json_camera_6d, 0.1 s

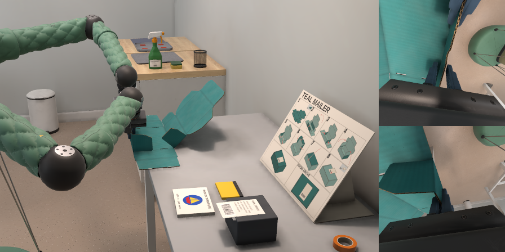R -230 36 1729, -10 64 77, -98 8 -20, 3. L -251 -4 1821, 0 93 36, -98 8 -20, 22. Base. Camera 700, 0 -93 -36
{"right": {"position": [-0.230, 0.036, 1.729], "rotation": [0.190, 0.767, -0.613, -0.977, 0.084, -0.198], "gripper": 0.003}, "left": {"position": [-0.251, -0.004, 1.821], "rotation": [0.212, 0.352, -0.912, -0.977, 0.078, -0.197], "gripper": 0.022}, "base": [0.000, 0.000, 0.000]}

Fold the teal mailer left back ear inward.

{"right": {"position": [-0.230, 0.037, 1.729], "rotation": [0.188, 0.767, -0.613, -0.977, 0.080, -0.199], "gripper": 0.000}, "left": {"position": [-0.251, -0.012, 1.817], "rotation": [0.212, 0.352, -0.912, -0.977, 0.078, -0.197], "gripper": 0.022}, "base": [0.000, 0.000, 0.000]}
